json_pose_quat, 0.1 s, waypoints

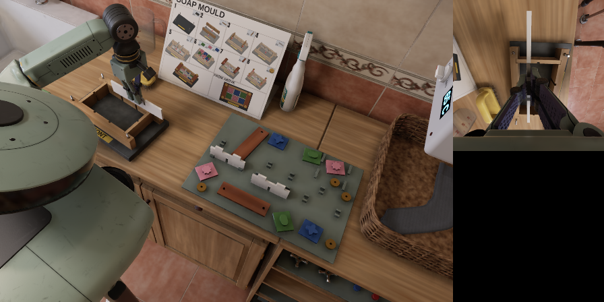R 536 210 153, 0 0 -100, -100 -1 0, 5. Base. Camera 71 -371 911, 50 27 -82, 56 -82 7
{"arm": {"position": [0.536, 0.210, 0.153], "rotation": [0.000, 0.712, -0.702, 0.001], "gripper": 0.005}, "base": [0.000, 0.000, 0.000]}

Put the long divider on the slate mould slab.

{"arm": {"position": [0.519, 0.266, 0.148], "rotation": [0.000, 0.706, -0.708, 0.001], "gripper": 0.000}}
